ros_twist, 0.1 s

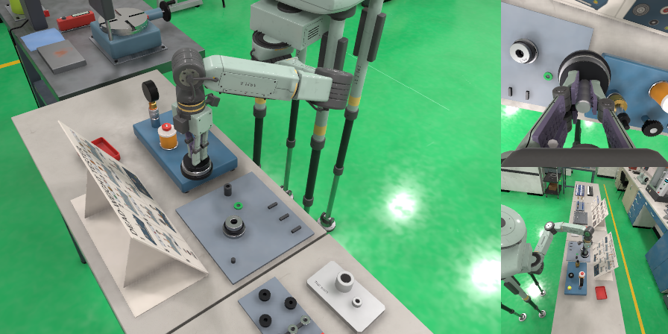R 667 113 169, 0 0 -100, 3 -100 0, 14. Base. Camera 1191 740 908, -55 -46 -70, -66 75 2

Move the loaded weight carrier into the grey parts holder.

twist: {linear: {x: 0.079, y: 0.080, z: -0.192}, angular: {x: 0.00, y: 0.05, z: 0.13}}
gripper: {position: 0.007}
cmd_vel: {linear: {x: 0.000, y: 0.000}, angular: {z: 0.00}}
